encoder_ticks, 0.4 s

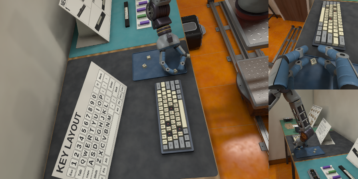R joints -12 37 123 -107 -50 116, 690 278 35, -15 72 -68, 98 20 0, 23, tips 18 -20 146, 18 19 147, -18 20 147, -18 -20 146. Torso joints 405. Base. Camera 736 840 731, 16 -57 -81, -98 3 -21
1908,2474,3446,834,1476,3366,23,18,-20,146,18,19,147,-18,20,147,-18,-20,146,405,0,0,2048

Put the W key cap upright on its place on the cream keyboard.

1908,2481,3444,837,1477,3359,10,18,-14,146,18,12,147,-18,13,146,-18,-14,146,405,0,0,2048
